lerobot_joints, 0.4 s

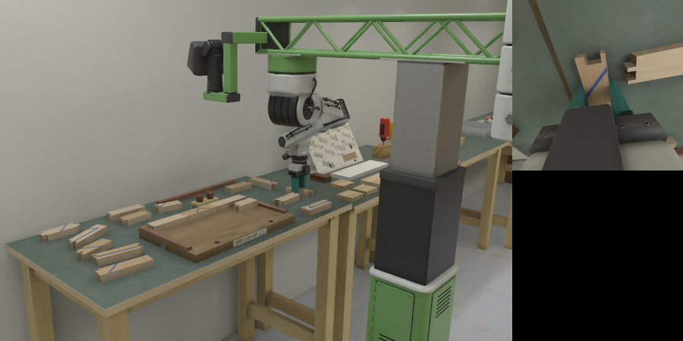R joints 80 82 -117 69 92 -62 167, 693 -506 19, 0 0 -100, -5 100 0, 41. Torso joints 505. Base. Camera -621 1156 677, 66 -70 -26, -73 -69 1
{"j1.pos": 80.3, "j2.pos": 82.0, "j3.pos": -117.2, "j4.pos": 68.6, "j5.pos": 92.5, "j6.pos": -61.7, "j7.pos": 166.5, "grip.pos": 43, "t1.pos": 505.2, "forward.pos": 0.0, "left.pos": 0.0, "turn_left.pos": 0.0}

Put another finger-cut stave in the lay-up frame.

{"j1.pos": 81.4, "j2.pos": 85.5, "j3.pos": -117.5, "j4.pos": 72.5, "j5.pos": 94.4, "j6.pos": -62.3, "j7.pos": 167.9, "grip.pos": 33, "t1.pos": 502.1, "forward.pos": -0.1, "left.pos": 0.1, "turn_left.pos": 0.0}
